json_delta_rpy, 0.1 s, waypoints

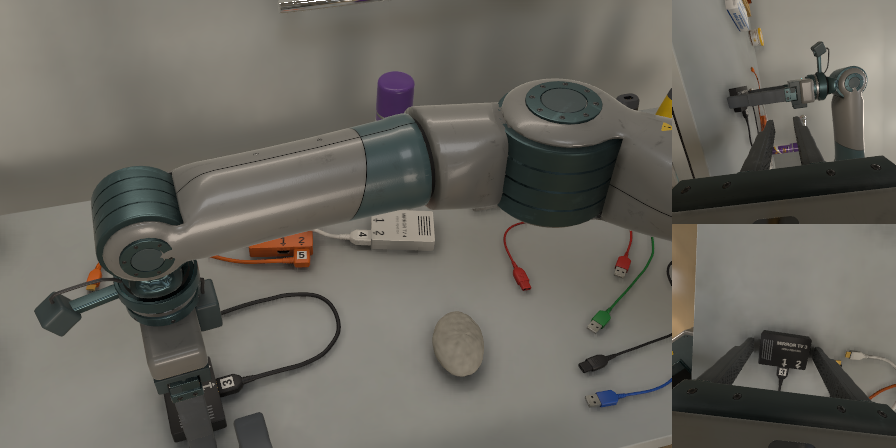R 751 8 14, 0 0 -100, 77 -64 0, 102. L 629 54 113, 76 -65 0, 0 1 100, 32. Camera 427 256 662, 36 -60 -72, -86 -52 0

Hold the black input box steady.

{"right": {"position": {"x": 0.2, "y": 0.1, "z": 0.8}, "grip": 0.49}, "left": {"position": {"x": 0.0, "y": -0.4, "z": -0.5}, "rotation": {"roll": 0.3, "pitch": 0.2, "yaw": -0.7}}}
